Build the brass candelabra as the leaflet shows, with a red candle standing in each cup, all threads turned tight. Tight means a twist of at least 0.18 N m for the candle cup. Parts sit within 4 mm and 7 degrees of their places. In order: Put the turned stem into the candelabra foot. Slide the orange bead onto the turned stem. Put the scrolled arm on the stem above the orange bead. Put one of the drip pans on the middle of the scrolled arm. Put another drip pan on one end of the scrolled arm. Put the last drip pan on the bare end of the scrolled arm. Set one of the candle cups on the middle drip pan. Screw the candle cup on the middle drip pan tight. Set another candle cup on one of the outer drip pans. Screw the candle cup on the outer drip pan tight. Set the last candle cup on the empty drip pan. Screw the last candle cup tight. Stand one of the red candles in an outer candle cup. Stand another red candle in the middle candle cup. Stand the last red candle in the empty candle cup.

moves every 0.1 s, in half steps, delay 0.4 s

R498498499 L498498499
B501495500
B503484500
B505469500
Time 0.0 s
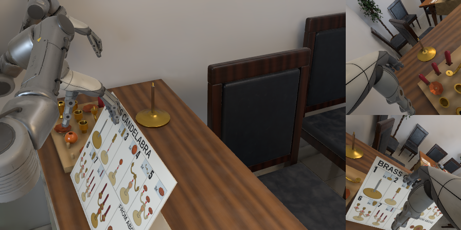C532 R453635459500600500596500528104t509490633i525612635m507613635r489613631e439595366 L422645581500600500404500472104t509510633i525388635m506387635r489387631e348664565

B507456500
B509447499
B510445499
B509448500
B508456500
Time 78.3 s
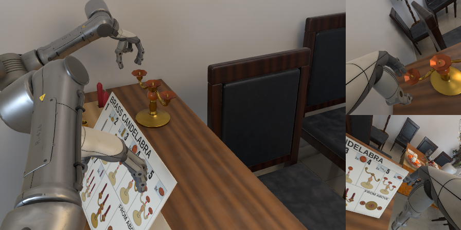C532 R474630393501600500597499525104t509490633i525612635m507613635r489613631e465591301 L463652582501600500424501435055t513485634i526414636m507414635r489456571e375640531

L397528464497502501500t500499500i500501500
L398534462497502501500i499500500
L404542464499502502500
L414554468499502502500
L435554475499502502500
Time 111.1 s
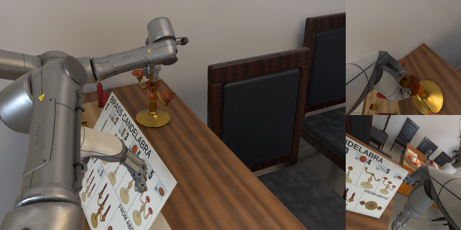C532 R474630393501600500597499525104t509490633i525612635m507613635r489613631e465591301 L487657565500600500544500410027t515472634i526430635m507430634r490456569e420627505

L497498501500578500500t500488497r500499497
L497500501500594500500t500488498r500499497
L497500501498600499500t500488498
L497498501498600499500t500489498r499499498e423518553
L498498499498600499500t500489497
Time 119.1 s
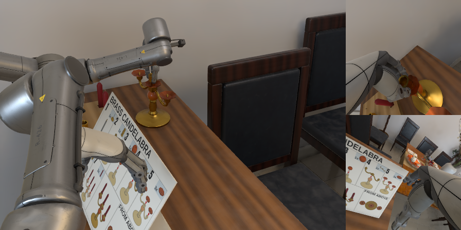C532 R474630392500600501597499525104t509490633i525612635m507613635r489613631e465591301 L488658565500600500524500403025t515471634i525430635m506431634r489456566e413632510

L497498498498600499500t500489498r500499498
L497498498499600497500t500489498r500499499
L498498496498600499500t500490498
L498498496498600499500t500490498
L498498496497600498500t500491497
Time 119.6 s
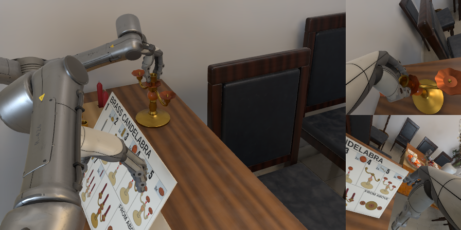C532 R474630393501600500597499525104t509490633i525612635m507613635r489613631e465591301 L488658565499600500439500421024t515471634i526430635m506431634r489455561e392639523

L496498495497600498500t500491497
L496498495498588499500t500491497m500504498
L496498495498568499500t500491498
L494496494498544499500t500495499i499504499m500502499
L494496494500522500500t500499500i500499500m500500501
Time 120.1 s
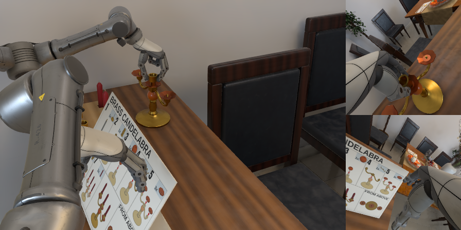C532 R474630393501600500597499525104t509490633i525612635m507613635r489613631e465591301 L488658565499600501400499501024t515470634i526429635m506430634r489454560e385629534

L494498494499498502500t500501500m500499500
L494498494499472502500i500499500m500499500
L495498497500446500500t500501500m500499500
L497498498500420500500t500501500i500499500
L497498498500406500500i500498500m500499500e463560488
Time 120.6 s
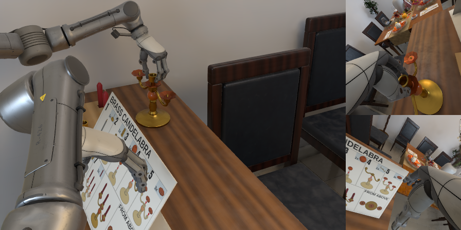C532 R474630393501600500597499525104t509490633i525612635m507613635r489613631e465591301 L488658565501600500414500552026t515471634i526428635m506429634r489454560e395618534

L499498497501400498500t500501500
L499500497501400498500m500500499
L499498497501400498500
L499498497502400501500t500501500m500499500r500501504
L499496497502400501500r500501506
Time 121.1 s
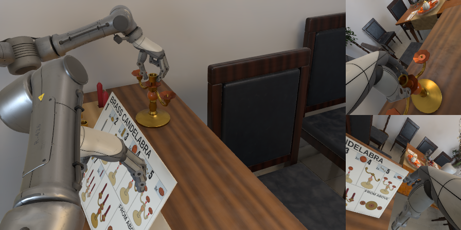C532 R474630393501600500597499525104t509490633i525612635m507613635r489613631e465591301 L487658565499600500400499499030t515472634i526425635m506426635r489454560e384629534

L499498497502400501500t500501500r500501506
L500498496502400501500m500499501r500501506
L499496494502400501500r500502504
L498496496503400502500t500500501r500501503
L498496496503410502500t500501500i500503500m500503500r500501503
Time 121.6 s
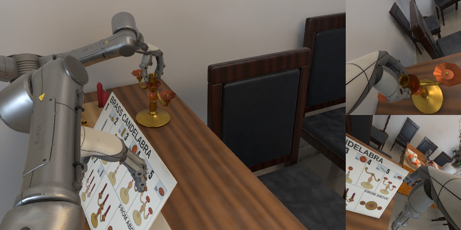C532 R474630393501600500597499525104t509490633i525612635m507613635r489613631e465591301 L487658565500600499441499419032t515473634i526425635m506426634r489455564e391638525

L498496496503432502500i500505500m500505500r500500502
L497496498502458501500m500505500
L497496498502482501500t500497500i499500500m501500500
L497498498500506500500t501492499i499501499m500501499r500500498
L497500498500528500500t501488498i499503499m500503498r500500497
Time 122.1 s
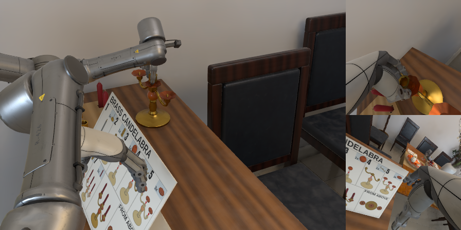C532 R474630393501600500597499525104t509490633i525612635m507613635r489613631e465591301 L487658565501600499526499403034t514475634i526425635m506425635r489456570e413631510

L497500501500554500500t501487497i499505499m500505498r500500497e454534530
L497498501500580500500t501489498r500500497
L496498502500594500500t501489498i500506499r500500497
L497498501500600500500t500490498r500500497
L497498501498600499500t500490498r500499497e422514554
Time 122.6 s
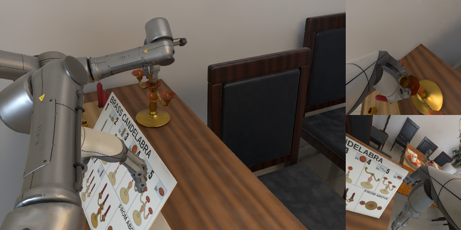C532 R474630393501600500597499525104t509490633i525612635m507613635r489613631e465591301 L487658565500600500535500406027t515472634i525429635m507430634r489457570e416629508

L497498501498600499500t500490497r500499497
L497500498498600499500t500490497r500499497
L497498498498600499500t500490497r500499497
L497498498498600499500t500491498
L497498498499600497500t500492498i498507498r500499498
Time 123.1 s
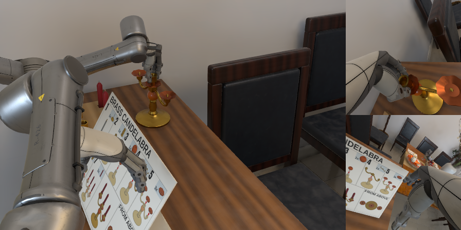C532 R474630393501600501597499525104t509490633i525612635m507613635r489613631e465591301 L488658565499600500455500411025t515471634i526429635m507431634r489456565e395638521

L497498498498600499500t500492498m500504499r500499499
L497498498498598499500t500492498r500499499
L496498495497588498500t500492499
L496498495498568499500t500492498
L496496495498544499500t500496499i500504499m500502499
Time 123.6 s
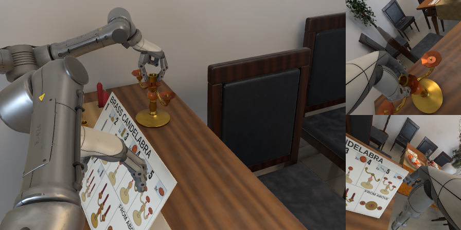C532 R474630393501600500597499525104t509490633i525612635m507613635r489613631e465591301 L488658565499600501401499483024t515470633i526428635m507430634r489455561e384631533

L496496495500522500500t500500499i501500500m500501500
L495498497500496500500i500499500m500499500
L495498497500472500500t500501500
L495498497500446500500i499499500m500499500
L497498498500422500500t500502500i500499500m500499500
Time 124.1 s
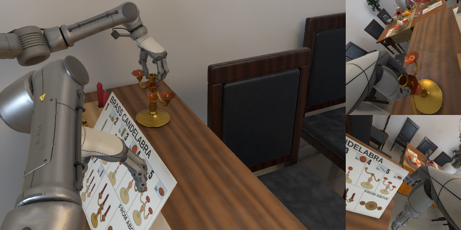C532 R474630393501600500597499525104t509490633i525612635m507613635r489613631e465591301 L488658565500600500413500549025t515470633i525428635m507430634r489454560e394618534

L498498499500406500500t500501500i500499500
L498498499500400500500i500499500e484554477
L499498497501400498500t500499500
L500498496501400498500
L499496497503400499500
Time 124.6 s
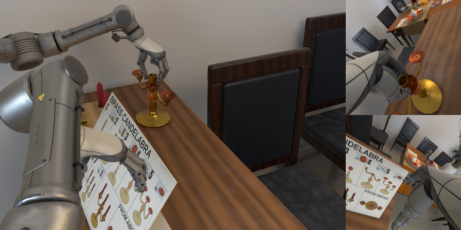C532 R474630393501600500597499525104t509490633i525612635m507613635r489613631e465591301 L488658565499600500401499517029t515472633i525426636m507426635r489454560e386625535

L499496497503400499500m500499500r500501501
L498498496502400501500t500501501r500502504
L500496496502400501500
L500496496502400501500
L498496496502400501500
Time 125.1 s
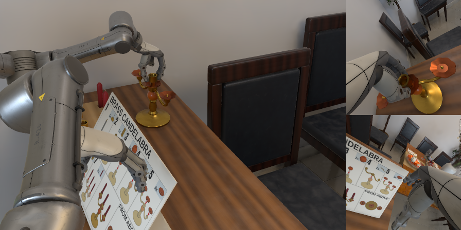C532 R474630393501600500597499525104t509490633i525612635m507613635r489613631e465591301 L487658565500600499427499432030t515472633i525425636m507427635r489454560e387636528

L498496496502412504500t500499500i500504500m500502501r500501507
L498496496502432504500i500505500m500504501
L497496498502456501500i500505500
L497496498502480501500t500496499i500500499m500500499
Lt501491498i500501499m500501498r500500499
